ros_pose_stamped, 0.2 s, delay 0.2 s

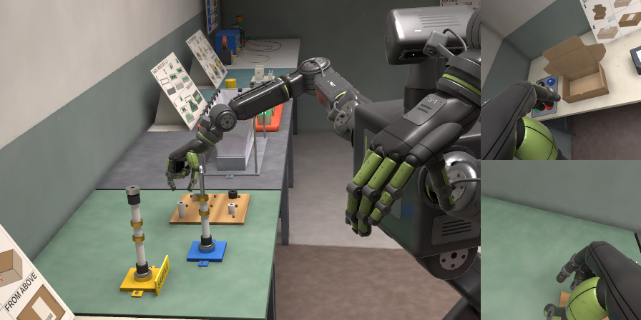R 438 -492 126, 21 39 -90, 87 -50 -1, 20, tips 15 20 124, 15 68 125, 6 43 74, -10 40 66, -21 39 59. L 326 461 457, 0 0 -100, -100 0 0, 96, tips 15 12 123, 21 -106 124, 4 -106 125, -13 -107 122, -28 -104 102. Base. Camera 657 1010 757, -24 -91 -35, -96 27 -5
right_pose: {position: {x: 0.4381, y: -0.4922, z: 0.1257}, orientation: {x: -0.843, y: -0.488, z: -0.192, w: 0.119}}
right_gripper: {position: 0.0203}
right_thumb: {thumb_x: 0.0152, thumb_y: 0.0202, thumb_z: 0.1244}
right_index: {index_x: 0.0155, index_y: 0.0678, index_z: 0.1250}
right_middle: {middle_x: 0.0065, middle_y: 0.0432, middle_z: 0.0736}
right_ring: {ring_x: -0.0098, ring_y: 0.0403, ring_z: 0.0659}
right_little: {little_x: -0.0212, little_y: 0.0395, little_z: 0.0594}
left_pose: {position: {x: 0.3259, y: 0.4607, z: 0.4573}, orientation: {x: 0.707, y: -0.707, z: 0.001, w: 0.000}}
left_gripper: {position: 0.0960}
left_thumb: {thumb_x: 0.0150, thumb_y: 0.0120, thumb_z: 0.1231}
left_index: {index_x: 0.0211, index_y: -0.1057, index_z: 0.1242}
left_middle: {middle_x: 0.0040, middle_y: -0.1062, middle_z: 0.1253}
left_ring: {ring_x: -0.0126, ring_y: -0.1069, ring_z: 0.1215}
left_little: {little_x: -0.0282, little_y: -0.1044, little_z: 0.1022}
base: {forward: 0.0000, left: 0.0000, turn_left: 0.000}

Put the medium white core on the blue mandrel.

right_pose: {position: {x: 0.4232, y: -0.5597, z: 0.0957}, orientation: {x: -0.844, y: -0.488, z: -0.191, w: 0.116}}
right_gripper: {position: 0.0151}
right_thumb: {thumb_x: 0.0152, thumb_y: 0.0240, thumb_z: 0.1243}
right_index: {index_x: 0.0154, index_y: 0.0685, index_z: 0.1251}
right_middle: {middle_x: 0.0065, middle_y: 0.0438, middle_z: 0.0748}
right_ring: {ring_x: -0.0098, ring_y: 0.0405, ring_z: 0.0659}
right_little: {little_x: -0.0212, little_y: 0.0385, little_z: 0.0594}
left_pose: {position: {x: 0.3265, y: 0.4598, z: 0.4574}, orientation: {x: 0.707, y: -0.707, z: 0.000, w: 0.000}}
